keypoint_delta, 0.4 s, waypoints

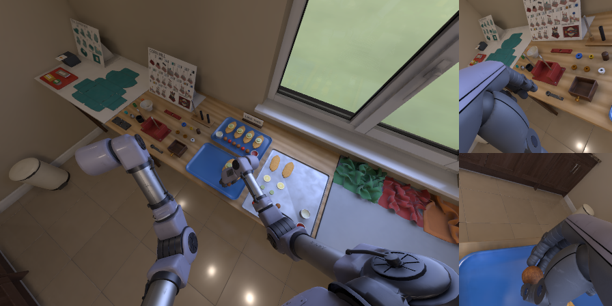R -3 854 269, 0 100 -1, -97 0 -23, 22, tips 14 28 124, 22 65 124, 5 65 125, -12 41 61, -27 38 55. L -340 523 270, 0 100 0, 42 0 -91, 96, tips 15 12 123, 26 -105 124, 5 -106 125, -16 -106 122, -40 -102 103. Base. Camera 913, 0 88 48, 100 0 0

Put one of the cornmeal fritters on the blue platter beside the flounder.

R484532507486499498514499505t500503499i500499500m500498499r500499500l500500500 L500500500501500500501500500
